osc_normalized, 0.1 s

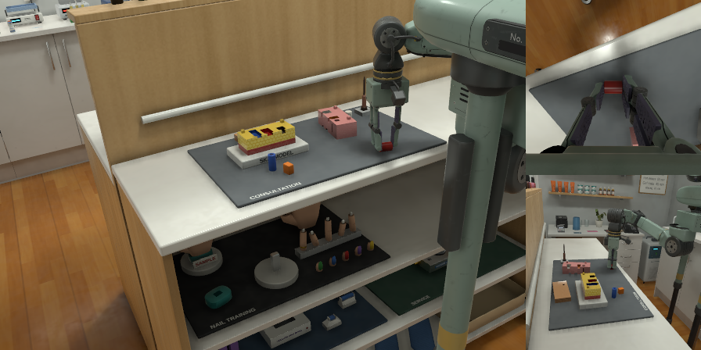R 576 10 39, 0 0 -100, 16 99 0, 29. Base. Camera -405 555 525, 87 -21 -45, -28 -96 -8

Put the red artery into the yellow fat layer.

[0.001, 0.004, 0.035, 0.000, 0.000, -0.014, 0.64, 0.000, 0.000, 0.000]
